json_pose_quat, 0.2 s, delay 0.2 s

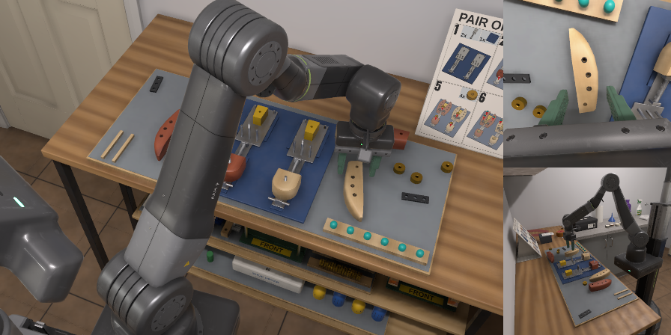R 484 -291 78, 0 0 -100, -18 98 0, 56. Base. Camera -282 -285 993, 60 18 -78, 28 -96 0
{"arm": {"position": [0.484, -0.291, 0.078], "rotation": [0.001, -0.090, 0.996, 0.001], "gripper": 0.056}, "base": [0.000, 0.000, 0.000]}

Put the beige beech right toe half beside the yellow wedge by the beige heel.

{"arm": {"position": [0.484, -0.290, 0.075], "rotation": [0.000, -0.091, 0.996, 0.002]}}
